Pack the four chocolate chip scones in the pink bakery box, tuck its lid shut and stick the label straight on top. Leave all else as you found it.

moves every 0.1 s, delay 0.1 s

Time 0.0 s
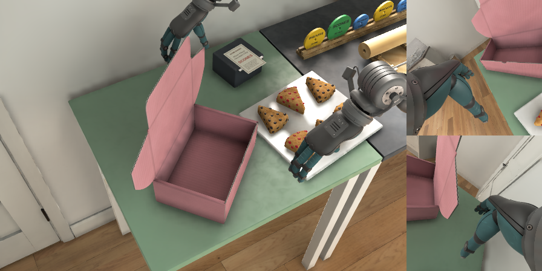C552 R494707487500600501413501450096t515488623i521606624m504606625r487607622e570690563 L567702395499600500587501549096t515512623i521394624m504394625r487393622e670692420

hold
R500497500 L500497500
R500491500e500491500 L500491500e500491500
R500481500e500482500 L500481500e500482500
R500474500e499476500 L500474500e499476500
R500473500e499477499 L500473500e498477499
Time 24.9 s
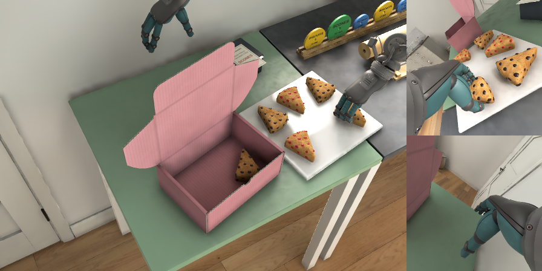C552 R484690481500600501413501450096t515488623i521606624m504606625r487607622e559674557 L610742465500600500582500557052t515490624i521419625m504427625r487429622e698667423

Lt500491500i500505500m500503500
Li499506500m500504500r500501500
hold
Lt501493499r500502500
hold
L500492500
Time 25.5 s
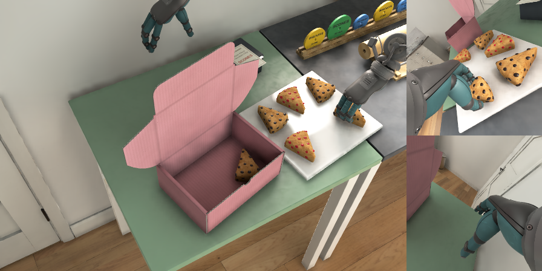C552 R484690481500600501413501450096t515488623i521606624m504606625r487607622e559674557 L610742465500600500582500557047t515487624i521421626m504428625r487430621e698667423

L500479500
L493468497
L482465492500501500500
L467469486500503500500t500492499i500506499m500504499r500501500
L456477482500504500500e474512493
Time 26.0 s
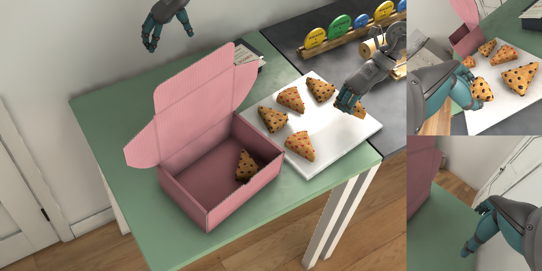C552 R484690481500600501413501450096t515488623i521606624m504606625r487607622e559674557 L606730463500600500582500557046t515486624i521422626m504428625r487430621e699666422

L451483480500504500500e468514493
L449485479500503500500e465514493
L449486479500504500500e464512494
L449487479500504500500e462510494
L449488478500504500500e462508493
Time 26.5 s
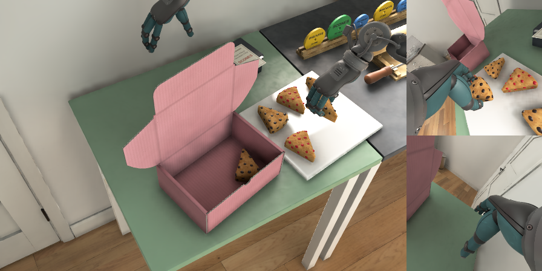C552 R484690481500600501413501450096t515488623i521606624m504606625r487607622e559674557 L579721452500600500587500550044t515485624i521423625m504429625r487431621e680674418

L449489478500504501500e461506493
L449490478500505501500
L449491478500505500500
L448491478500505500500
L449493478500505500500
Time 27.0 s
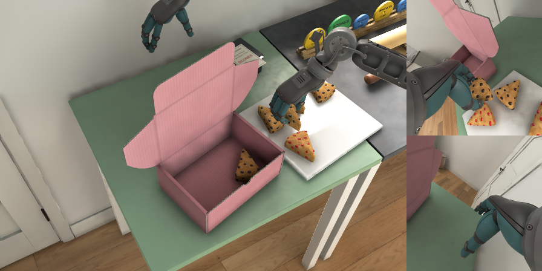C552 R484690481500600501413501450096t515488623i521606624m504606625r487607622e559674557 L554716441501600500590500543043t515484624i521423625m504429625r487431621e659676415

L449494477500505501500
L449496478500505501500t499493500i501505500m500504499r500501500e459492493
L448497477500505501500
L449499477500506500500
L453501479500506500500
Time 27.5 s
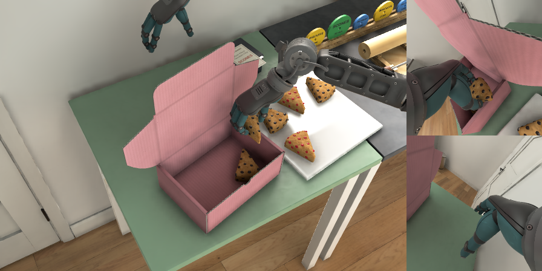C552 R484690481500600501413501450096t515488623i521606624m504606625r487607622e559674557 L528715430500600500594500534043t514485624i522424626m504430625r487432621e639672412

L460503482500505500500
L473503488500503501500
L487501494
hold
hold
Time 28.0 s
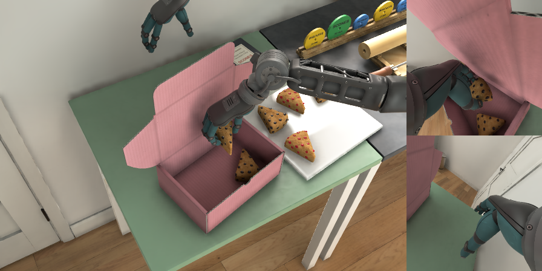C552 R484690481500600501413501450096t515488623i521606624m504606625r487607622e559674557 L516716425500600500596500530042t514484624i522424626m504430625r487432621e629669413

Lt501492499
L500502500
L499510500
L498521501
L498532501
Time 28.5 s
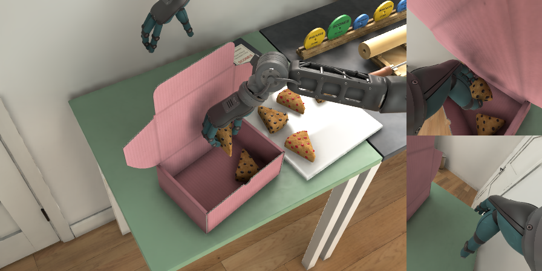C552 R484690481500600501413501450096t515488623i521606624m504606625r487607622e559674557 L516719425500600500595500530042t514484624i522424626m504430625r487432621e629669414

L499539500
L500542500
L501540500
L501532500
L500524500
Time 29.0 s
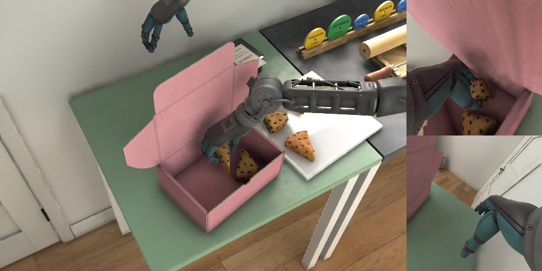C552 R484690481500600501413501450096t515488623i521606624m504606625r487607622e559674557 L515739425500600500595500530042t514484624i522424626m504430625r487432621e627671419

L499518500t502493499i499504499
L500515500
L500508500
hold
hold
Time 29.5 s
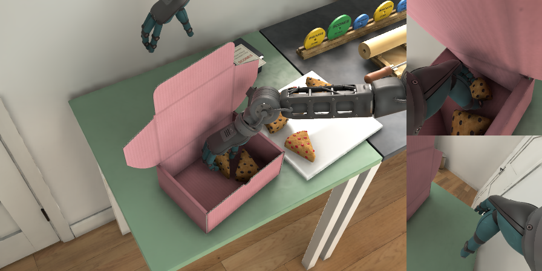C552 R484690481500600501413501450096t515488623i521606624m504606625r487607622e559674557 L515744425500600500595500530042t516484624i521424625m504431625r487432621e626671421

Lt500493500i500503500m500502500
Lt500497500i500502500m500501500
Lt500501500i500499500m500499500
L501502500t500502500i500498500m500498500r500497500
Lt500504500i500496500m500496500r500495500
L500501500t500509500i500491500m500486500r500487500
Lt500507500i500491500r500487500
Lt500503500i500496500r500489500
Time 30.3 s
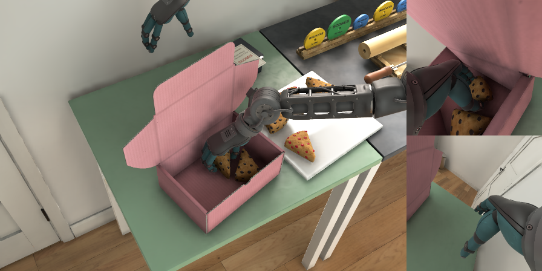C552 R484690481500600501413501450096t515488623i521606624m504606625r487607622e559674557 L515745425500600500595500530060t515492624i521416625m504419625r487421621e626671421

Lt500499500
hold
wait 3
L500492500e501498494
L500479500
L500464499
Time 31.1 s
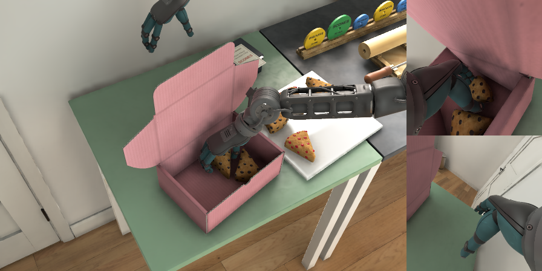C552 R484690481500600501413501450096t515488623i521606624m504606625r487607622e559674557 L515743425500600500595500530061t515491624i521415625m504416625r487415621e627671419

L500454500
L501448501
L502446503500499499500
L512456511500495499500
L525472523500491500500e516508502
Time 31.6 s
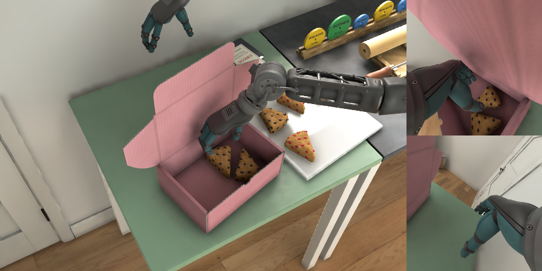C552 R484690481500600501413501450096t515488623i521606624m504606625r487607622e559674557 L516719425500600500595500531061t515491624i521415625m504416625r487415621e630670414

L538491533500487500500e525514510
L542501536500486500500e527516516
L542507537500486499500e527516521
L542510537500486499500e526514523
L542511537500486499500e526513524
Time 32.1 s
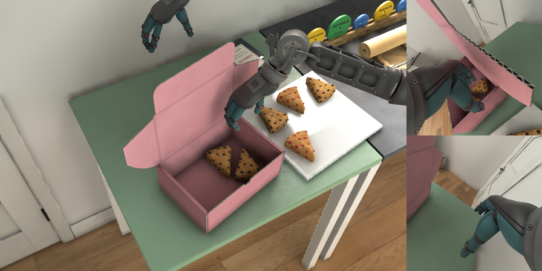C552 R483690481500600501413501450096t515488623i521606624m504606625r487607622e559674557 L535716441500600500586500551061t515491624i521415625m504416625r487415621e643677422

L542512536500487500500e526511524
L537512532500489500500
L532511527500491500500
L521507518500494500500
L510504508499497499500
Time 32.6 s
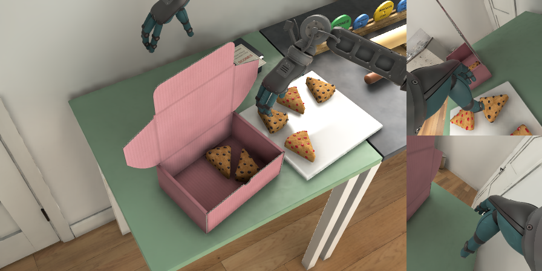C552 R484690481500600501413501450096t515488623i521606624m504606625r487607622e559674557 L553721457499600500574500567061t515491624i521415625m504416625r487415621e654681432

hold
hold
hold
L499509501t500506500i500494500m500494500r500493500
L499518501
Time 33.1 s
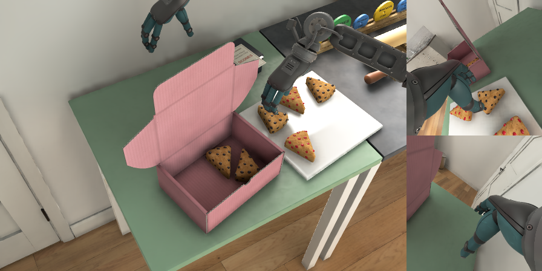C552 R484690481500600501413501450096t515488623i521606624m504606625r487607622e559674557 L554722458500600500573500568061t515491624i521415625m504415625r487415621e654681433

L499528501r500495500
L500531501m500498500
L500531500e499500501
L500528500e499500500
L500523499e499500500
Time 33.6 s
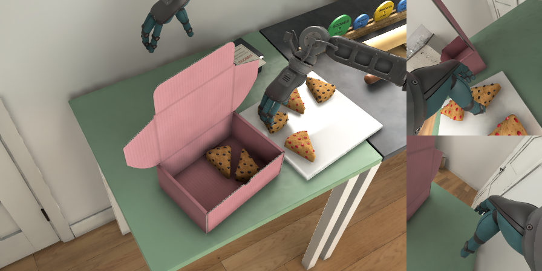C552 R484690481500600501413501450096t515488623i521606624m504606625r487607622e559674557 L554736459500600500573500568072t515497624i521410625m504410625r487409621e654681434

L500518500e499500502
L500510501e499500501
hold
L500500500
hold
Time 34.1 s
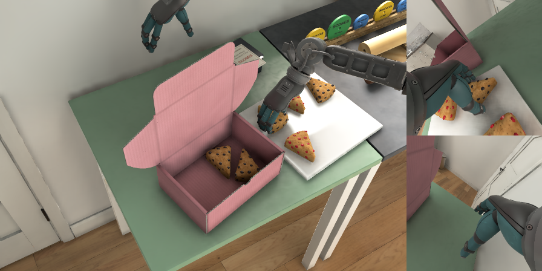C552 R484690481500600501413501450096t515488623i521606624m504606625r487607622e559674557 L554742459500600500573500568072t515497624i521410625m504410625r487409621e653682435

hold
Lt500495500i500505500m500505500r500505500
hold
Li500505500m500505500r500505500
Lt500496500i500505500m500505500r500505500
Lt500496500i500505500m500505500r500505500
Lt500496500i500505500m500505500r500505500
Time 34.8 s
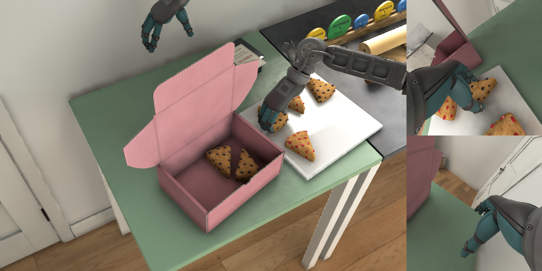C552 R484690481500600501413501450096t515488623i521606624m504606625r487607622e559674557 L554742459500600500573500568060t515491624i521417625m504416625r487416621e653682434

Lt499496500i500505500m500501500r500505500
Lt499501500i500505500r500505500
Li500505500m500499500r501500500
Li500505500
Li500505500r500499500
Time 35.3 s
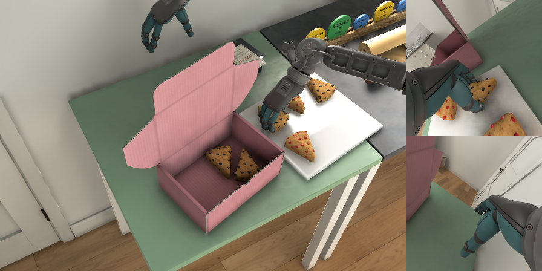C552 R484690481500600501413501450096t515488623i521606624m504606625r487607622e559674557 L554742459500600500573500568056t515492625i521424625m504418625r487420622e653682434

Li500505500
Lt500497500i500501500m500501500
Lt501491500i500502500m500502500r500501500
hold
Lt501491500i500505499m500503500
